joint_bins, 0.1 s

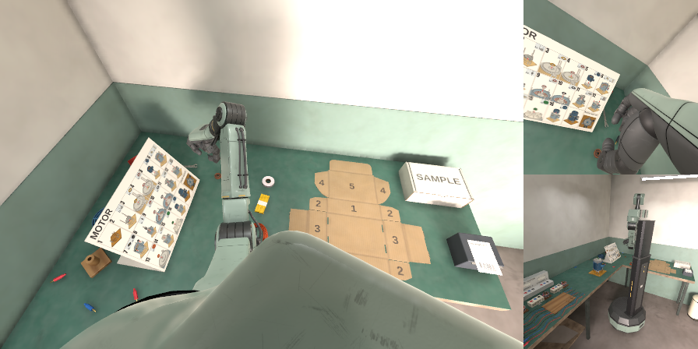R joints 56 33 88 31 -97 -44, 521 -444 257, 1 3 -100, 100 -2 1, 19, tips 22 30 129, 23 83 130, 8 52 90, -13 49 80. Torso joints 753. Base. Head -60 54. Camera 66 -63 923, 29 -51 -81, -87 -50 0

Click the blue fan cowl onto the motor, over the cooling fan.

128 128 128 128 128 128 41 128 128 128 128 128 128 128 128 128 128 128 128 128 128 128 130 128 128
